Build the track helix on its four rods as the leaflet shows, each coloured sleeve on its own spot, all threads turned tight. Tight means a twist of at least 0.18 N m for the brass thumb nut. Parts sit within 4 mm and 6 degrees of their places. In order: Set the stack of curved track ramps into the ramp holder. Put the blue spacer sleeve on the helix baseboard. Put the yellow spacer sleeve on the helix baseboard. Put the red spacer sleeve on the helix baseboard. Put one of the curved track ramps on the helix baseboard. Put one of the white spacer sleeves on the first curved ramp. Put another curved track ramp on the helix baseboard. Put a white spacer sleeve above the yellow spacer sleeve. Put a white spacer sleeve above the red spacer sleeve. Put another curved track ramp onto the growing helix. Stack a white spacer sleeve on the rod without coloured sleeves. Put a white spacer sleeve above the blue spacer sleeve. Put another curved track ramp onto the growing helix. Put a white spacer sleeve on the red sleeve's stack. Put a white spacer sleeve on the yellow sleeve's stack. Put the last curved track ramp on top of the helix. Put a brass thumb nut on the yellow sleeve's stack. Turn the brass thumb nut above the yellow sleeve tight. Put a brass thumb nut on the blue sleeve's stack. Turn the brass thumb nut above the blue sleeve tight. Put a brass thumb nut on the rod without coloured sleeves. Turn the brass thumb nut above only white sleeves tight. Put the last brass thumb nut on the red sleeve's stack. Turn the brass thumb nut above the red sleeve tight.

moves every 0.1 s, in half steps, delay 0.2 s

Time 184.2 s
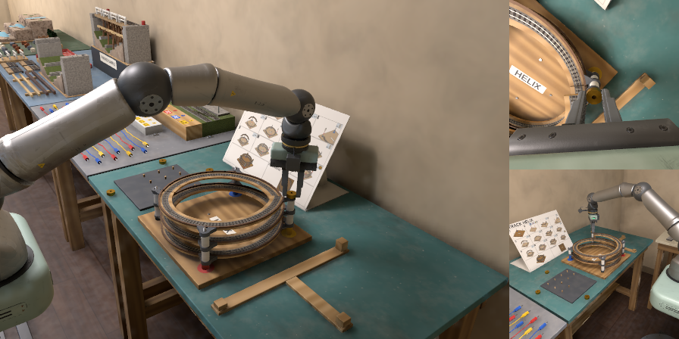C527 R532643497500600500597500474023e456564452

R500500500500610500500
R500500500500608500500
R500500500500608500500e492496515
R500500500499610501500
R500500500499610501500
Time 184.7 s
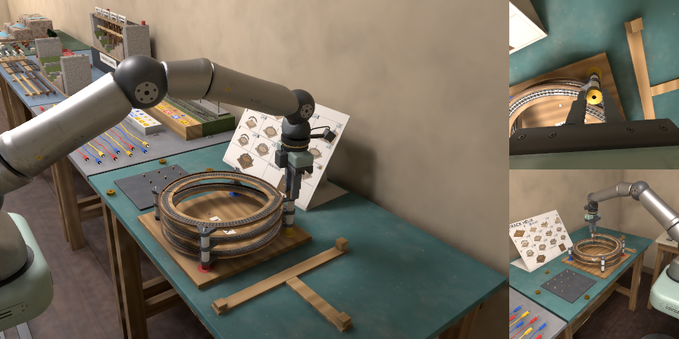C527 R532643497500600501527501404023e453562457

R500500500499610499500
R500500500499610499500
R500500500500610500500
R500500500500610500500
R500500500500610500500
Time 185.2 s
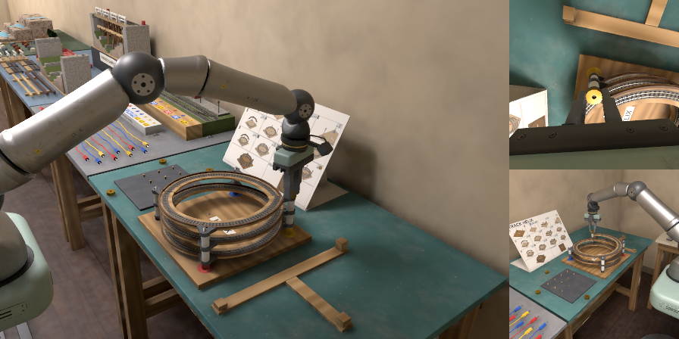C527 R532643497500600500424500435023e451561464

R500500500500598500500
R500500500500578500500
R500500500500546500500
hold
hold
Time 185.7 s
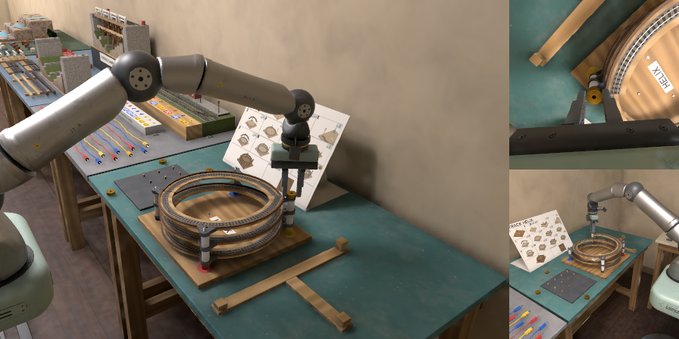C527 R532643497500600500400500507023e449562468

R500500500500532500500
R500500500500558500500
R500500500500544500500
hold
hold
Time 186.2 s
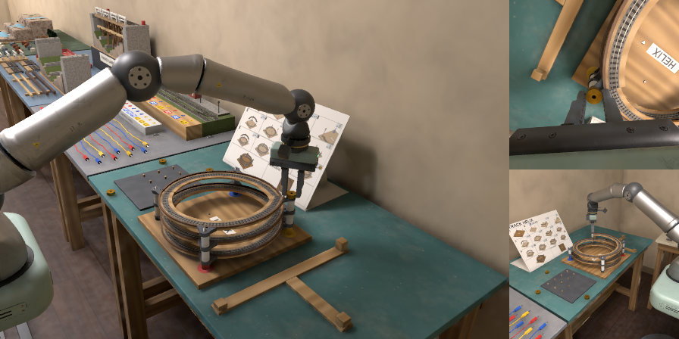C527 R532643497500600500406500533025e448562469

R500500500500502500517
hold
hold
hold
R500498500
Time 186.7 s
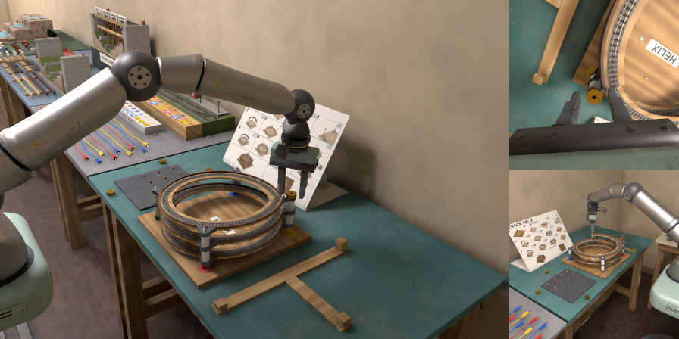C527 R532643497500600500406500535041e448562469

R500488500
R500476500
R500470500
R500474500
R499484499
hold
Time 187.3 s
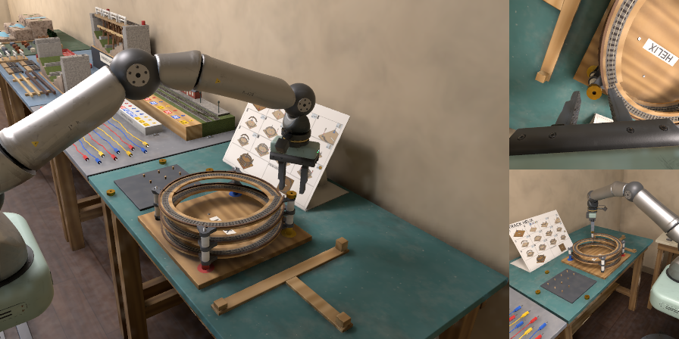C527 R532638497500600500406500535041e447561469

hold
hold
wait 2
B500507500
B500520500
B500535500
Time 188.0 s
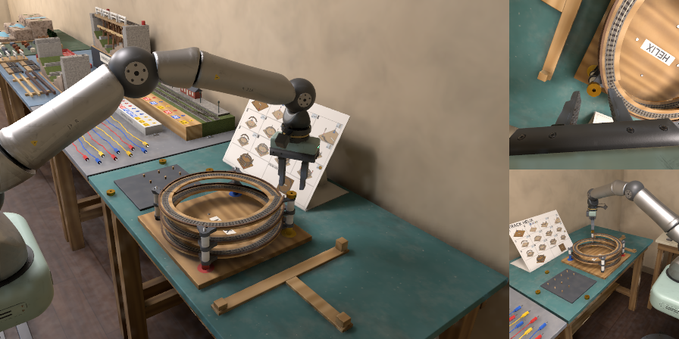C527 R531637497500600500406500535041e447560470

R499500504 B500547500
B500554500
B500558501
B500558501
B500554500
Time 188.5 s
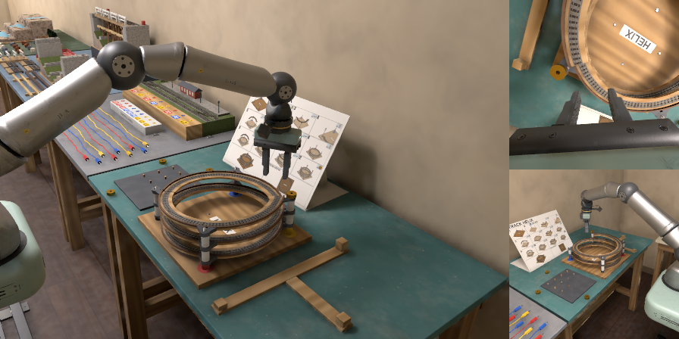C527 R518637516500600500406500535041e432560490

B500547500
B500536500
B500523500
hold
hold
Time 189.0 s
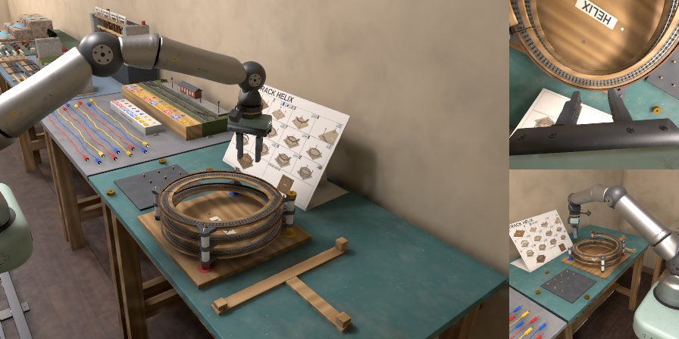C527 R503637536500600500406500535041e419560508

hold
hold
R499500501
hold
hold
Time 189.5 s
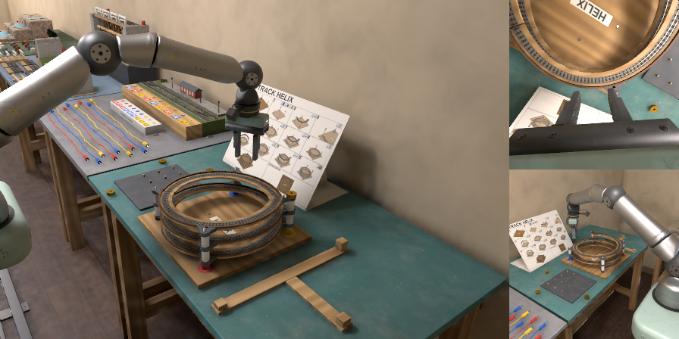C527 R502637537500600500406500535041e418560509

R495500509500482500504
R488502519500462500500
R479508532500438500500
R474516541500418500500
R470520546500410500500
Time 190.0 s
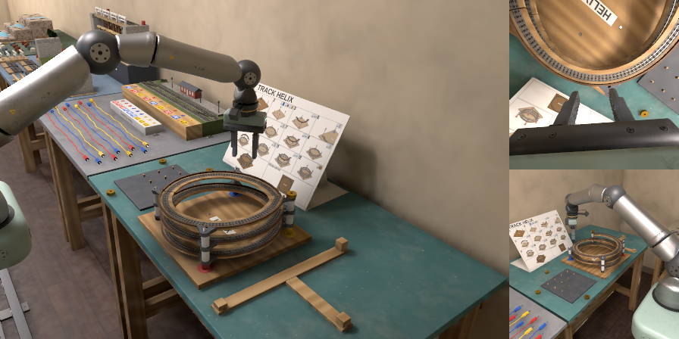C527 R500638541500600500400500507045e417560510

R470522549500406500500
R469522550500404500500
R469522550500404500500
R469522547500402500500
R469524547500402500500
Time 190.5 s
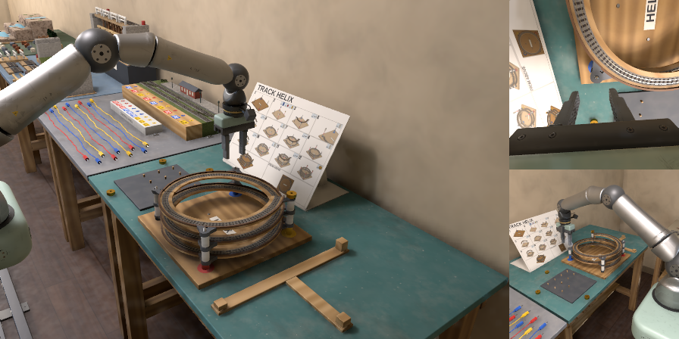C527 R492643554500600500426500433045e416559512

R469524547500404500500
R469524547500404500500
R470524549500404500500
R470524549499404501500
R469522550500404500500
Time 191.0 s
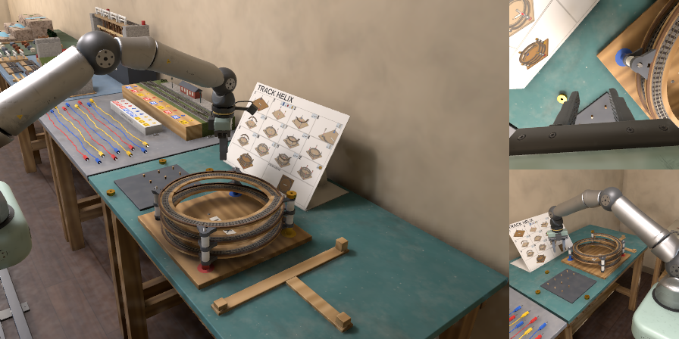C527 R483650568500600500518500402045e416562515

R469524550501404501500
R469524547500402500500
R470524546500404500500
R471520544500414500500e508524509
R478520537500430500500
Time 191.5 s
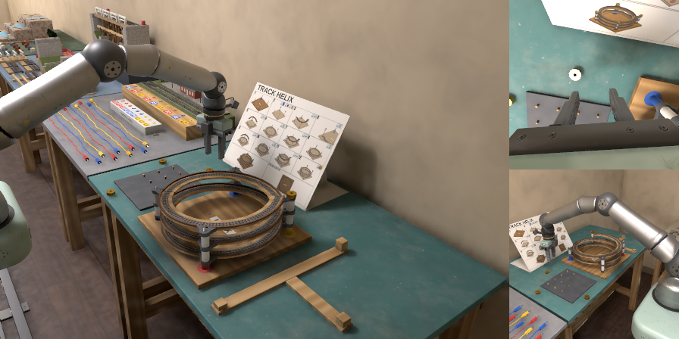C527 R475656580500600500585500448045e417567518

R487526523500454500500
R491530513500474500500
R496520504
R499508501
hold
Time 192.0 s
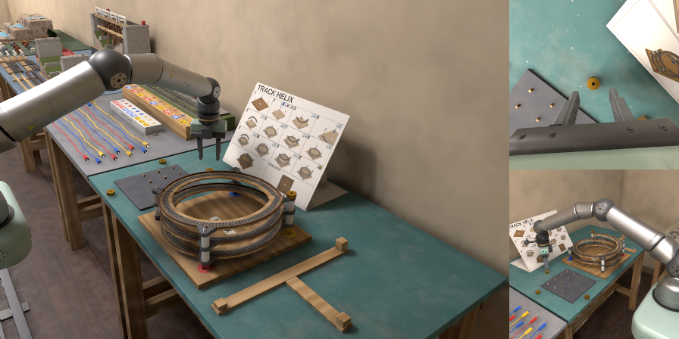C527 R471663588500600499600500494045e418573521

hold
R500514500
R500530500501500501500
R499540501
R500540500
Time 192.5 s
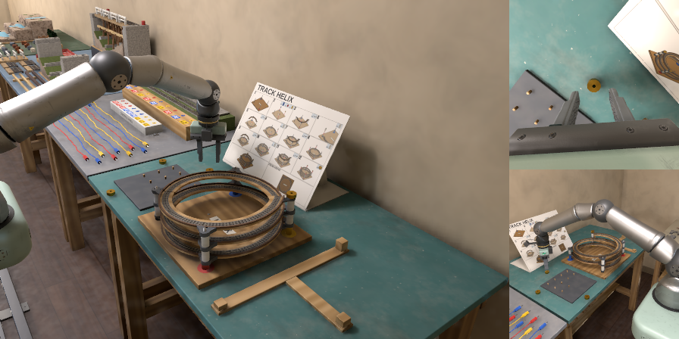C527 R471665588500600500600500494045e418574521

R499536501
R500526500
R500514500
hold
R500500500
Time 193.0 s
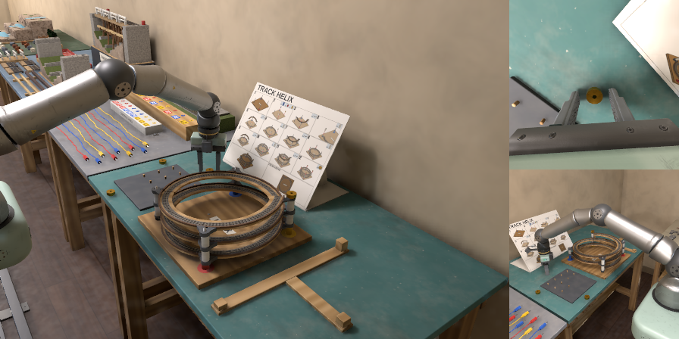C527 R471674588500600500600500494045e420579522

R500498500500500500460
R500500500500500500460
R500500500500500500460
R500500500500500500490
R500500500500500500490
